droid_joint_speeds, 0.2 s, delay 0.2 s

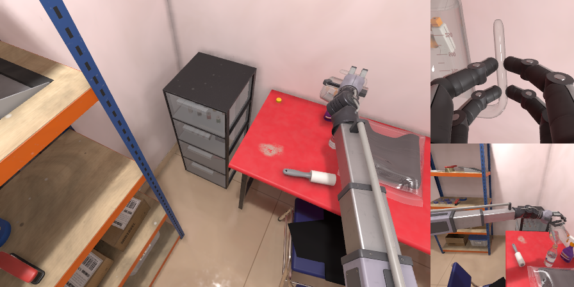R joints 27 130 176 -63 -26 63, 908 -537 377, 63 -75 -20, 15 -14 98, 5, tips 18 -11 146, 18 9 146, -18 11 146, -18 -9 146. Torso joints 847. Camera 351 170 976, 57 -14 -81, -29 -96 -4

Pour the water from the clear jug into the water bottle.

[0.03, -0.009, -0.009, -0.03, 0.06, 0.14, 1.00, 0.000, 0.000, 0.000, 0.000, 0.000, 0.000, 0.000, 0.000, 0.000, 0.000, 0.000, 0.000, 0.000]
